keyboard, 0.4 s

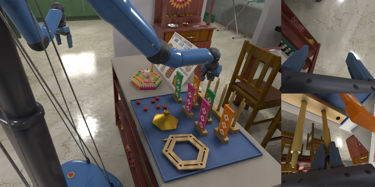R 422 551 961, 32 82 48, -83 0 56, 13. L -501 490 1259, 0 100 0, -87 0 49, 94. Base. Camera 1535, 2 57 82, 100 -3 0

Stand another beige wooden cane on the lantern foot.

R> a1 r23 w1 x13
